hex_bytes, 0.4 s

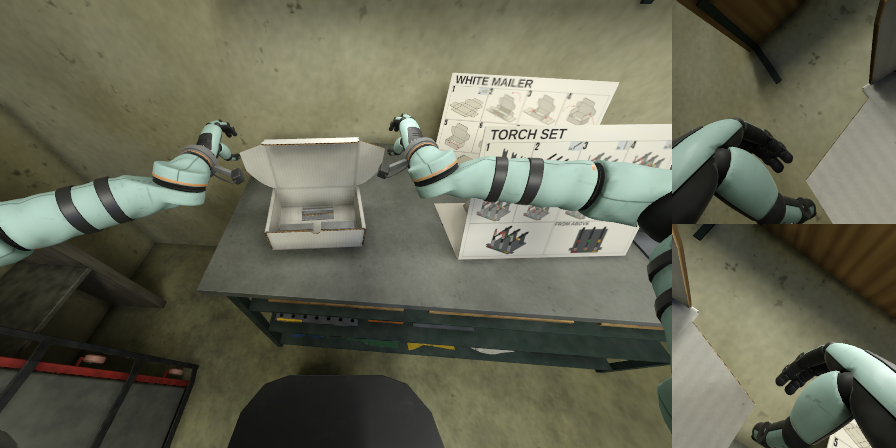R 138 298 505, -19 67 71, 11 -71 70, 41, tips 13 13 104, 18 66 105, 3 67 105. L -246 300 487, 13 67 73, 18 71 -68, 40, tips 13 -13 105, 18 -65 106, 3 -65 105. Base. Head 0 43. Camera 489, 0 78 63, 100 0 0

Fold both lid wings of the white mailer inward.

8C975878E80080080080E8007B480D80081F8008008098008BA8A077F80080080083A800800800800800800800800800800800800800800
